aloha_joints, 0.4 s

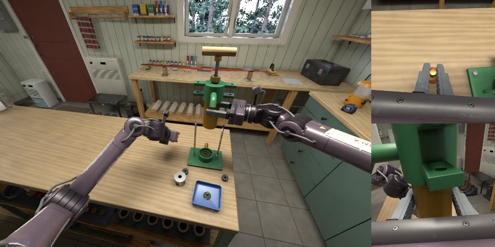R joints 92 46 -100 87 6 36 90, 628 -7 307, 21 98 -5, 98 -22 0, 58. L joints 40 31 -29 91 -59 -53 81, 671 170 91, 67 -12 -73, -18 -98 0, 10. Torso joints 744. Base. Camera 147 14 588, 79 13 -61, 16 -99 0
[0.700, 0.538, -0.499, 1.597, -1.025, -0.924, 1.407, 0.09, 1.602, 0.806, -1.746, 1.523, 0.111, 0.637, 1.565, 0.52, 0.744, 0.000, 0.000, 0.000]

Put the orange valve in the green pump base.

[0.647, 0.381, -0.510, 1.763, -1.292, -1.170, 1.720, 0.00, 1.599, 0.809, -1.738, 1.527, 0.123, 0.636, 1.570, 0.43, 0.745, 0.000, 0.000, 0.000]
